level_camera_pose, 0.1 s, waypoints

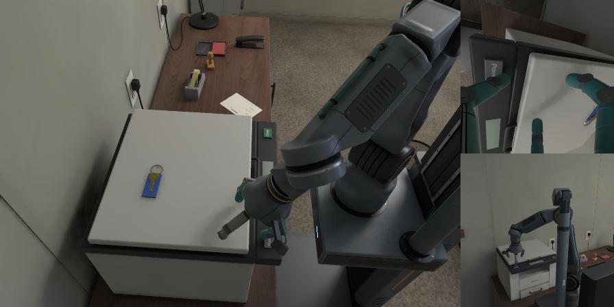R 43 619 342, -35 93 10, -87 -36 34, 88, tips 0 -51 147, 45 26 147, -45 26 147. Camera 960, 2 76 64, 100 -2 0
R511655335465593510413464534088t500500500i500500500m500500500

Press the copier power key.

R506647338464593510414463534072t500504500i490494496m510494496
